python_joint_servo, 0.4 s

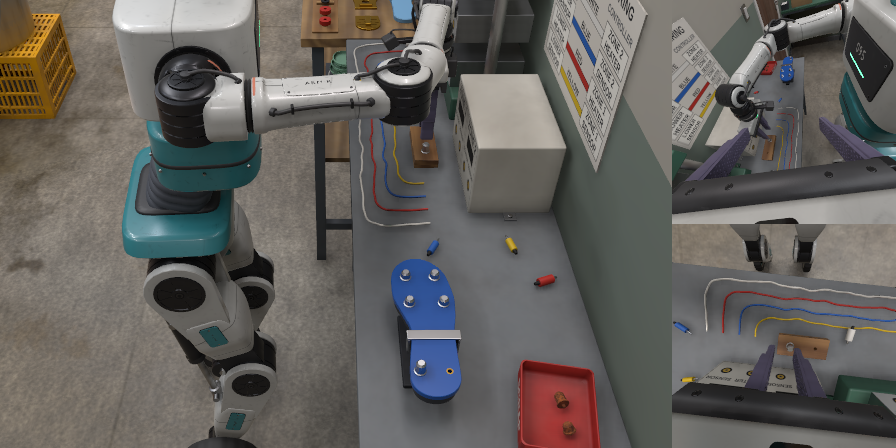R joints 90 0 -91 73 -90 90 -101, 467 51 92, 0 -3 -100, 11 99 -3, 34. L joints 54 64 -3 127 -55 93 -17, 318 175 362, 18 -73 -66, -98 -14 -12, 128. Torso joints 384. Base. Camera 185 -1132 956, 6 73 -69, 100 -8 0
right.servo_j([1.570, 0.000, -1.596, 1.273, -1.573, 1.578, -1.756])
right.gripper.move(0.034)
left.servo_j([0.945, 1.116, -0.060, 2.222, -0.967, 1.615, -0.295])
left.gripper.move(0.128)
torso.move(0.384)
base.move(0.000, 0.000, 0.000)

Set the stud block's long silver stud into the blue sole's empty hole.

right.servo_j([1.545, -0.030, -1.599, 1.210, -1.585, 1.541, -1.827])
left.servo_j([0.942, 1.117, -0.057, 2.221, -0.966, 1.615, -0.296])
